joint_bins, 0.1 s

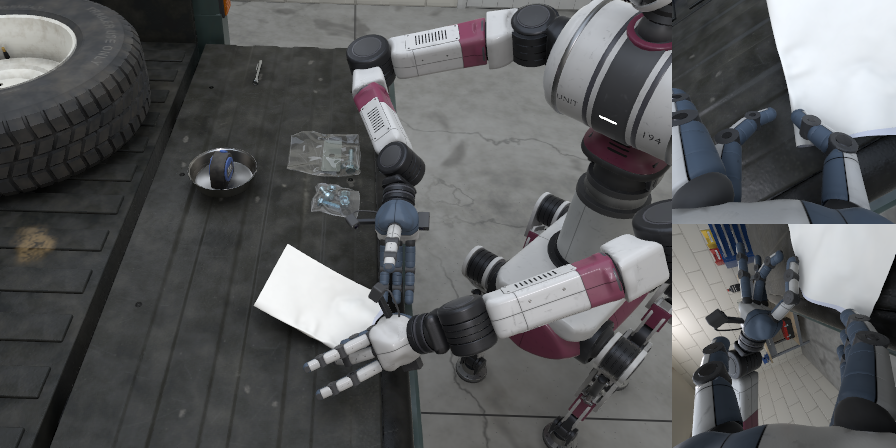R joints 84 52 97 113 23 24 62, 689 -95 81, 71 61 -36, -37 -12 -92, 126, tips 0 -76 145, 23 71 148, 0 74 147, -23 74 147. L joints 106 2 59 41 -17 -28 5, 821 -80 21, 38 -70 -61, -92 -24 -30, 16, tips 0 18 145, 23 -101 130, 0 -17 146, -23 -103 129. Torso joints 119. Camera 1270 353 882, -51 -53 -68, -73 69 2

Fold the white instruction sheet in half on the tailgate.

129 131 127 129 129 126 127 255 128 128 128 128 129 128 128 128 128 128 128 128 128 128 128 128 128 128 128 39 128 128 128 128 128 128 128 128 128 128 128 128 128
